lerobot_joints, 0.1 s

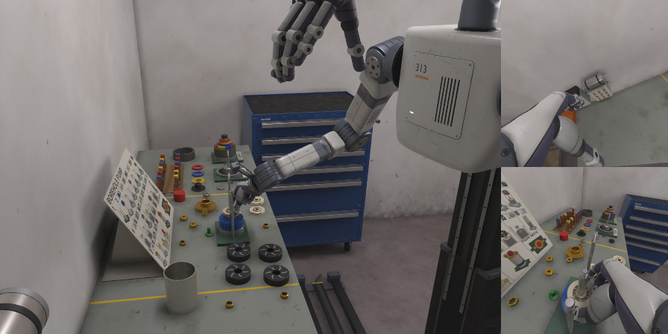R joints -16 37 -3 95 -11 -73 135, 399 -541 898, 47 -13 -87, -29 -96 -2, 34, tips 15 13 125, 15 81 126, 6 44 67, -10 41 60, -21 40 55. L joints 117 45 -76 101 85 -98 55, 531 191 1496, 0 0 -100, -100 0 0, 96, tips 15 12 123, 21 -106 124, 4 -106 125, -13 -107 122, -28 -104 102. Torso joints 915. Base. Camera 823 665 1589, -35 -85 -39, -92 38 -1
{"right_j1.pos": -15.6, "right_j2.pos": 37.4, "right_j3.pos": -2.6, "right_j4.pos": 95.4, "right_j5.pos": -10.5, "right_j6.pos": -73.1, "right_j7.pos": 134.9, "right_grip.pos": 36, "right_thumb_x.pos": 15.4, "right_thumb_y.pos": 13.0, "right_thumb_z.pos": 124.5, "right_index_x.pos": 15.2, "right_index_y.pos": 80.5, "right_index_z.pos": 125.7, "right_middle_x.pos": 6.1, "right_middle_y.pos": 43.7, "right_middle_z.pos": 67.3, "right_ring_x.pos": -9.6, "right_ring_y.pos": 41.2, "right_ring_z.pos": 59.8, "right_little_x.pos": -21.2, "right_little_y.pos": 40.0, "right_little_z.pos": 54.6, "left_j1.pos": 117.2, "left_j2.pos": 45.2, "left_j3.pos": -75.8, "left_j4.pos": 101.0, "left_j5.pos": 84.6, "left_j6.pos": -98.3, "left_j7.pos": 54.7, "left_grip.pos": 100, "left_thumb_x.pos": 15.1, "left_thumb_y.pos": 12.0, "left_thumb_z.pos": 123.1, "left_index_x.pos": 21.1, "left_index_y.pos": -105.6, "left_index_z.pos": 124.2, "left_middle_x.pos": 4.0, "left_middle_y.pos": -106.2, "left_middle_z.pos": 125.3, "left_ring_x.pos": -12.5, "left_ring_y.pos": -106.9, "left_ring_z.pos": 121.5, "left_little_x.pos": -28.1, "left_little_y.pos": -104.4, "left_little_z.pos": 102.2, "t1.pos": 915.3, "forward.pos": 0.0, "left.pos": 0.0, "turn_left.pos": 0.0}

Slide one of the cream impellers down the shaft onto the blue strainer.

{"right_j1.pos": -14.7, "right_j2.pos": 36.4, "right_j3.pos": -3.8, "right_j4.pos": 92.6, "right_j5.pos": -11.8, "right_j6.pos": -71.2, "right_j7.pos": 135.9, "right_grip.pos": 20, "right_thumb_x.pos": 16.4, "right_thumb_y.pos": 16.0, "right_thumb_z.pos": 124.5, "right_index_x.pos": 15.2, "right_index_y.pos": 77.5, "right_index_z.pos": 125.7, "right_middle_x.pos": 6.1, "right_middle_y.pos": 43.7, "right_middle_z.pos": 68.3, "right_ring_x.pos": -9.7, "right_ring_y.pos": 41.8, "right_ring_z.pos": 60.1, "right_little_x.pos": -20.9, "right_little_y.pos": 39.9, "right_little_z.pos": 54.5, "left_j1.pos": 117.2, "left_j2.pos": 45.2, "left_j3.pos": -75.8, "left_j4.pos": 101.0, "left_j5.pos": 84.6, "left_j6.pos": -98.4, "left_j7.pos": 54.6, "left_grip.pos": 100, "left_thumb_x.pos": 15.1, "left_thumb_y.pos": 12.0, "left_thumb_z.pos": 123.1, "left_index_x.pos": 21.1, "left_index_y.pos": -105.6, "left_index_z.pos": 124.2, "left_middle_x.pos": 4.0, "left_middle_y.pos": -106.2, "left_middle_z.pos": 125.3, "left_ring_x.pos": -12.5, "left_ring_y.pos": -106.9, "left_ring_z.pos": 121.5, "left_little_x.pos": -28.1, "left_little_y.pos": -104.4, "left_little_z.pos": 102.2, "t1.pos": 914.6, "forward.pos": 0.0, "left.pos": -0.1, "turn_left.pos": 0.0}
